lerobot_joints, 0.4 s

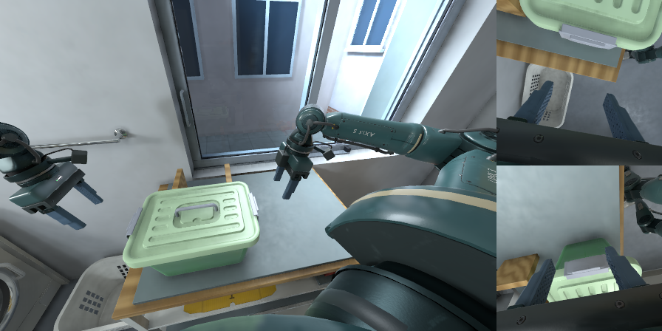R joints 63 90 -56 124 -80 84 148, 345 -348 267, 9 20 -98, -91 42 0, 70. L joints 98 25 -100 64 -67 85 -77, 563 125 267, -10 -21 -97, -91 42 0, 70. Torso joints 484. Base. Camera 101 -51 608, 66 -47 -58, -58 -82 0
{"right_j1.pos": 62.7, "right_j2.pos": 90.5, "right_j3.pos": -56.4, "right_j4.pos": 124.1, "right_j5.pos": -79.7, "right_j6.pos": 84.5, "right_j7.pos": 148.4, "right_grip.pos": 63, "left_j1.pos": 98.3, "left_j2.pos": 24.6, "left_j3.pos": -99.6, "left_j4.pos": 64.0, "left_j5.pos": -67.4, "left_j6.pos": 84.8, "left_j7.pos": -76.8, "left_grip.pos": 63, "t1.pos": 483.6, "forward.pos": 0.0, "left.pos": 0.0, "turn_left.pos": 0.0}

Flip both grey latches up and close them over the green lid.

{"right_j1.pos": 63.3, "right_j2.pos": 91.3, "right_j3.pos": -55.5, "right_j4.pos": 123.7, "right_j5.pos": -78.4, "right_j6.pos": 85.7, "right_j7.pos": 147.6, "right_grip.pos": 63, "left_j1.pos": 98.9, "left_j2.pos": 24.7, "left_j3.pos": -99.3, "left_j4.pos": 63.0, "left_j5.pos": -67.1, "left_j6.pos": 86.1, "left_j7.pos": -77.6, "left_grip.pos": 63, "t1.pos": 483.6, "forward.pos": 0.0, "left.pos": -0.1, "turn_left.pos": 0.0}
